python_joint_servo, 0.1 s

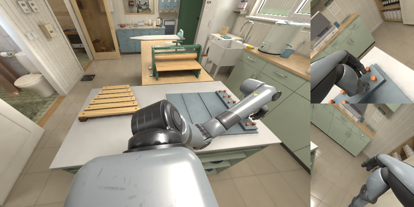R joints 80 53 -44 95 -117 94 -129, 586 -68 339, 0 0 -100, 100 0 0, 96, tips 17 -13 122, 29 106 123, 6 107 125, -18 107 121. L joints 36 13 23 83 16 -87 -23, 661 388 102, 0 0 -100, -98 18 0, 22, tips 17 -28 124, 25 -66 124, 6 -66 125, -13 -40 67. Torso joints 709. Base. Head 83 45. Camera 60 81 587, 8 71 -70, 99 -12 0
right.servo_j([1.393, 0.929, -0.771, 1.652, -2.033, 1.638, -2.257])
right.gripper.move(0.096)
right.move_thumb(0.017, -0.013, 0.122)
right.move_index(0.029, 0.106, 0.123)
right.move_middle(0.006, 0.107, 0.125)
right.move_ring(-0.018, 0.107, 0.121)
left.servo_j([0.622, 0.229, 0.405, 1.450, 0.279, -1.512, -0.396])
left.gripper.move(0.022)
left.move_thumb(0.017, -0.028, 0.124)
left.move_index(0.025, -0.066, 0.124)
left.move_middle(0.006, -0.066, 0.125)
left.move_ring(-0.013, -0.040, 0.067)
torso.move(0.709)
base.move(0.000, 0.000, 0.000)
head.move(1.451, 0.781)

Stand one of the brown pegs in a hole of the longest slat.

left.servo_j([0.628, 0.215, 0.388, 1.424, 0.266, -1.475, -0.382])
left.move_thumb(0.017, -0.027, 0.124)
